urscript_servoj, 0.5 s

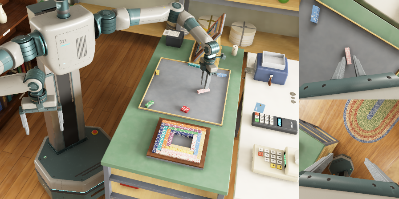R joints 101 65 -85 119 -78 101 -97, 491 -360 271, -1 0 -100, -47 -88 0, 128. L joints 85 80 -98 87 -90 76 80, 510 642 60, 0 -1 -100, 95 -30 0, 29. Torso joints 719. Base. Camera 1557 -724 1341, -57 51 -64, 64 77 4
servoj([1.7690, 1.1329, -1.4769, 2.0774, -1.3596, 1.7697, -1.6868]) # right
rq_move(0) # right
servoj([1.4785, 1.3898, -1.7164, 1.5262, -1.5731, 1.3295, 1.4003]) # left
rq_move(196) # left
set_torso([0.719])
set_base([0.000, 0.000, 0.0000])

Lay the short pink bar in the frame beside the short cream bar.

servoj([1.4597, 1.3924, -1.7215, 1.5240, -1.5783, 1.3064, 1.3968]) # left
